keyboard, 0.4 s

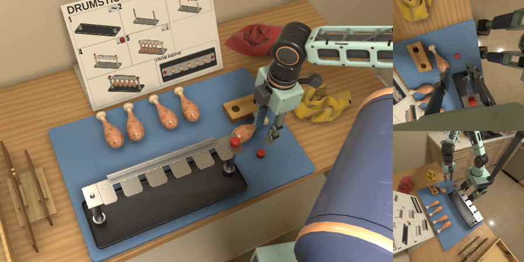R 222 886 623, 0 100 -1, 42 -1 -91, 44. Base. Camera 1037, 5 82 57, 100 -6 0

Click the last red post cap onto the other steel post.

> d9 f67 w6
